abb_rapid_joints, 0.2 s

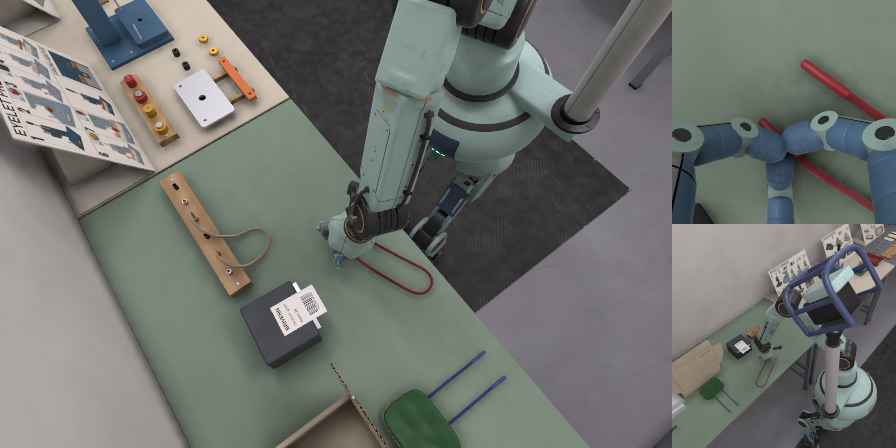R joints -18 36 119 -53 27 -42, 410 63 14, 12 -30 -95, -32 89 -32, 2, tips 0 -7 128, 9 3 131, -9 2 131. Torso joints 276. Base. Camera 602 326 856, -24 -33 -91, -76 65 -4
MoveAbsJ [-18.5,35.9,118.5,-53.1,26.8,-41.9], vmax, fine, tool0;
g_MoveTo 1.5;
Set_thumb [0.0,-6.9,127.9];
Set_index [9.3,2.5,131.3];
Set_middle [-9.5,2.2,131.3];
Set_torso [276.3];
Set_base [0.0,0.0,0.0];

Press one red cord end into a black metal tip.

MoveAbsJ [-15.9,32.9,119.7,-49.6,24.1,-42.2], vmax, fine, tool0;
g_MoveTo 0.0;
Set_thumb [0.0,1.0,122.5];
Set_index [-9.4,-5.3,114.4];
Set_middle [9.7,-5.4,114.4];
Set_base [-0.2,-0.1,0.0];
